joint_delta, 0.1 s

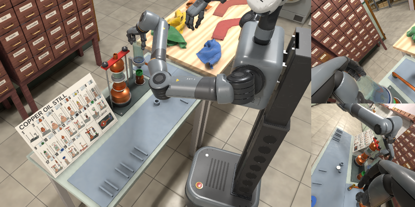R joints 51 145 -45 144 156 -43 -43, 365 -296 1119, 0 0 -100, 67 74 0, 9, tips 17 34 123, 25 60 124, 6 59 125, -13 40 67. L joints 74 20 -60 86 46 -76 50, 621 -135 1061, 0 1 -100, -89 45 0, 58, tips 16 -8 124, 27 -83 125, 6 -83 125, -13 -42 60. Torso joints 685. Base. Camera 141 992 1956, 22 -63 -74, -95 -32 0

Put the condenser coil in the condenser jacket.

R500500500500500500500499t500499500i500501500m500500500r500500499 L514501514500513485494499t500499500i500500500m500500500r500501505 B500500500
